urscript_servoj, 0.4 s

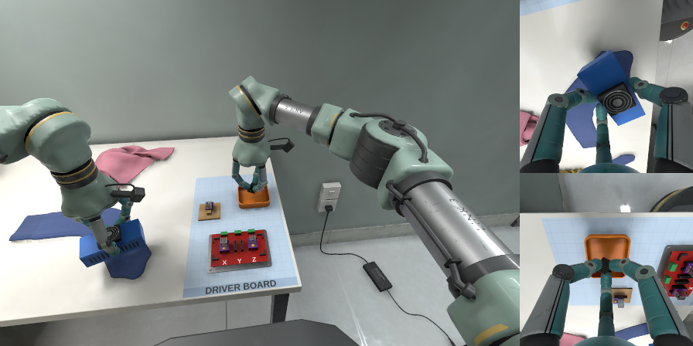R joints 88 10 -85 60 -131 113 43, 614 -57 54, 0 0 -100, -86 52 0, 13, tips 0 -16 147, 11 6 146, -12 7 147. L joints 114 46 -118 109 -104 89 -129, 470 246 85, 0 -1 -100, -95 -32 0, 39, tips 0 43 146, 11 -16 141, -12 -16 141. Torso joints 247. Base. Camera 111 -10 513, 76 -10 -64, -13 -99 0
servoj([1.5362, 0.1721, -1.4882, 1.0402, -2.2946, 1.9750, 0.7585]) # right
rq_move(232) # right
set_thumb([0.000, -0.016, 0.147]) # right
set_index([0.011, 0.006, 0.146]) # right
set_middle([-0.012, 0.007, 0.147]) # right
servoj([1.9818, 0.7991, -2.0536, 1.9092, -1.8159, 1.5562, -2.2598]) # left
rq_move(185) # left
set_thumb([0.000, 0.043, 0.146]) # left
set_index([0.011, -0.016, 0.141]) # left
set_middle([-0.012, -0.016, 0.141]) # left
set_torso([0.247])
set_base([0.000, 0.000, 0.0000])

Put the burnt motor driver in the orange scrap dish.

servoj([1.5016, 0.1710, -1.4886, 1.0378, -2.3037, 1.9417, 0.7732]) # right
rq_move(255) # right
set_thumb([0.000, -0.008, 0.143]) # right
set_index([0.003, 0.001, 0.142]) # right
set_middle([-0.003, 0.000, 0.142]) # right
rq_move(212) # left
set_thumb([0.000, 0.004, 0.131]) # left
set_index([0.009, 0.010, 0.133]) # left
set_middle([-0.011, 0.010, 0.133]) # left
set_base([0.000, 0.000, -0.0003])
